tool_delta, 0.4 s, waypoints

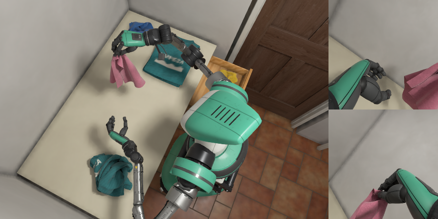R -187 868 584, -69 71 -12, -70 -70 -10, 0, tips 15 39 126, 21 52 126, 1 52 126, -12 47 122, -28 49 110. L -207 1122 374, 2 18 98, 100 1 -2, 40, tips 15 -19 124, 21 -75 125, 4 -74 125, -12 -75 122, -28 -77 109. Base. Camera 2187, 2 93 35, 100 -2 0

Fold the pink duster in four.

R501499500501499501500t505542477i497476489m503488494r500500500l500500500 L499500500500500500501t500500500l500500500 B500500501
